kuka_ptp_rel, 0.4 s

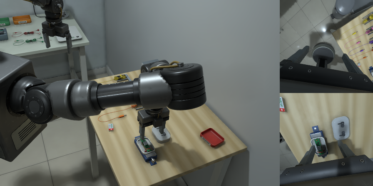R joints -26 111 8 129 -63 3 89, 333 -494 70, 1 -1 -100, 73 -68 1, 73. L joints 136 -3 -136 94 -38 43 -172, 525 51 224, 0 0 -100, 0 -100 0, 110. Torso joints 641. Camera -370 -696 836, 74 28 -61, 38 -92 4

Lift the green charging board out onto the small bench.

R: PTP_REL {A1 1.37, A2 -3.94, A3 -2.09, A4 3.64, A5 -1.94, A6 -4.02, A7 1.23}
L: PTP_REL {A1 0.03, A2 0.05, A3 0.01, A4 0.07, A5 0.01, A6 -0.03, A7 0.01}
